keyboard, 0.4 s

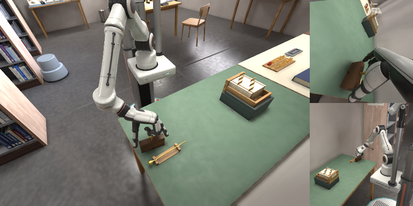R -55 620 384, 19 88 -44, 94 -4 33, 97, tips 21 -15 176, 21 145 177, 9 62 105, -14 57 94, -30 56 84. Base. Camera 1492, -4 70 71, 100 6 0

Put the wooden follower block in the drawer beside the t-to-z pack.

> f6 w1 x27 thumb 0 6 0 index 0 -7 0
